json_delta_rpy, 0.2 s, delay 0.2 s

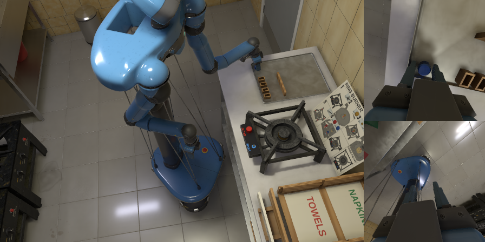R 195 -217 109, 0 0 -100, 0 -100 0, 44. L 343 555 23, 14 10 -98, 56 -83 0, 43. Base. Camera 633 -944 1716, -30 47 -83, 92 37 -12

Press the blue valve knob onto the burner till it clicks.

{"left": {"position": {"x": 0.0, "y": 0.1, "z": -0.5}, "rotation": {"roll": 0.0, "pitch": 0.0, "yaw": -0.1}, "grip": 0.03}}
